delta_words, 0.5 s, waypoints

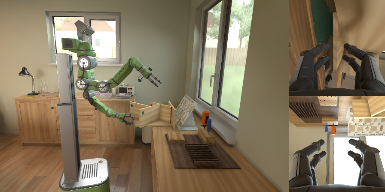R 109 169 1329, 77 64 3, -4 0 100, 62, tips 19 -39 146, 18 39 147, -18 39 147, -18 -39 147. L -115 608 1643, 94 34 3, 34 -94 1, 34, tips 18 25 147, 18 -25 147, -18 -25 146, -18 25 147. Base. Camera 1362, 0 20 98, 100 -1 0

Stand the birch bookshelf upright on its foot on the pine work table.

R right 0 open 1i500500500m500500500r500500500 L right 44 down 15 away 2 tipaway 0 close 1t500500500i500500500m500500500r500500500 B500500500
